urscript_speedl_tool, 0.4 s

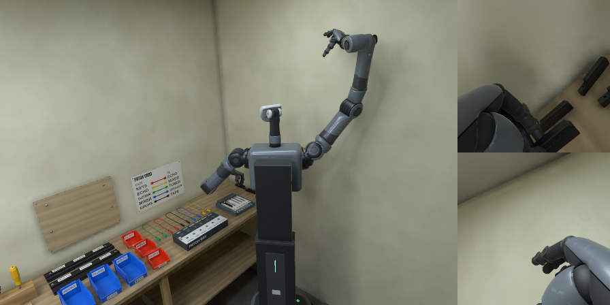R 510 -25 1567, -36 42 83, 27 -81 52, 96, tips 17 -13 122, 29 106 123, 6 107 125, -18 107 121. L 13 949 2040, 4 100 4, -74 6 -67, 5, tips 17 -35 123, 24 -58 125, 6 -57 125, -13 -40 63. Base. Camera 1916, -3 32 95, 100 8 0

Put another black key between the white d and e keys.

speedl(in_tool([0.000, 0.000, 0.000, 0.00, 0.00, 0.00]), a=5) # right
rq_move(0) # right
set_thumb([0.000, 0.000, 0.000]) # right
set_index([0.000, 0.000, 0.000]) # right
set_middle([0.000, 0.000, 0.000]) # right
set_ring([0.000, 0.000, 0.000]) # right
speedl(in_tool([0.087, 0.209, -0.022, 0.00, 0.00, 0.00]), a=5) # left
rq_move(255) # left
set_thumb([0.000, 0.000, 0.000]) # left
set_index([0.000, 0.000, 0.000]) # left
set_middle([0.000, 0.000, 0.000]) # left
set_ring([0.000, -0.003, -0.009]) # left
set_base([0.000, 0.000, 0.000])
